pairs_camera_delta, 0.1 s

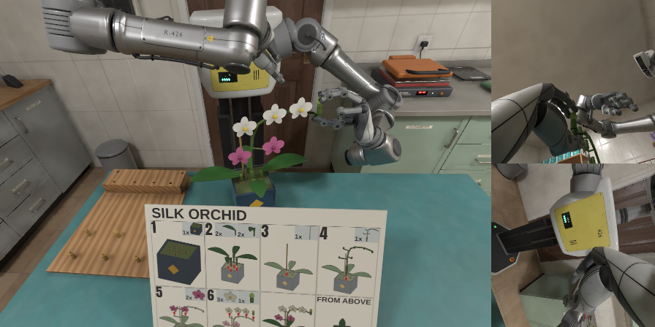R 86 -235 666, 62 49 61, -26 -61 75, 14, tips 15 29 134, 16 72 136, 6 47 80, -11 44 71. L 186 -135 603, -100 -7 -2, -7 66 75, 44, tips 14 -23 134, 28 -84 136, 7 -81 136, -11 -47 60. Base. Camera 593, -5 -77 -63

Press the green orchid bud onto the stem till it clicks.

R: position x=+0 y=+0 z=+0 grip=-1 thumb thumb_x=+0 thumb_y=+1 thumb_z=+0 index index_x=+0 index_y=+0 index_z=+0 middle middle_x=+0 middle_y=+0 middle_z=+0 ring ring_x=+0 ring_y=+0 ring_z=+0 | L: position x=+0 y=+0 z=+0 rotation rx=+0.2 ry=+0.1 rz=-0.1 grip=+24 thumb thumb_x=-3 thumb_y=+17 thumb_z=-1 index index_x=-1 index_y=-14 index_z=+0 middle middle_x=-2 middle_y=+1 middle_z=+0 ring ring_x=+0 ring_y=+0 ring_z=+0 | base forward=+0 left=+0 turn_left=+0.0
